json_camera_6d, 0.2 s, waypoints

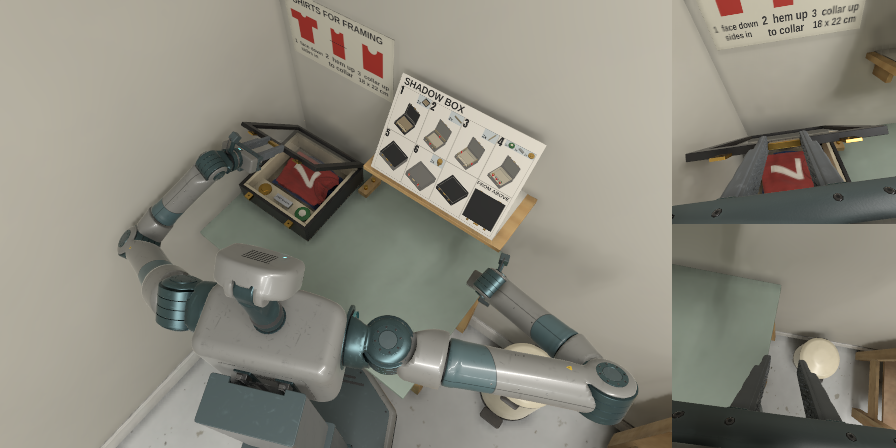R 466 211 1455, 30 22 93, 78 50 -37, 42. L -203 -256 1572, 59 -35 73, 77 52 -37, 50. Base. Camera 1565, -9 -49 -87
{"right": {"position": [0.466, 0.211, 1.455], "rotation": [0.549, -0.836, 0.026, 0.782, 0.502, -0.370], "gripper": 0.042}, "left": {"position": [-0.203, -0.256, 1.572], "rotation": [0.246, -0.781, -0.575, 0.772, 0.516, -0.371], "gripper": 0.050}, "base": [0.000, 0.000, 0.000]}

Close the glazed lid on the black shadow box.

{"right": {"position": [0.466, 0.211, 1.455], "rotation": [0.548, -0.836, 0.024, 0.782, 0.502, -0.370], "gripper": 0.042}, "left": {"position": [-0.212, -0.238, 1.580], "rotation": [0.244, -0.776, -0.581, 0.772, 0.518, -0.368], "gripper": 0.046}, "base": [0.000, 0.000, 0.000]}
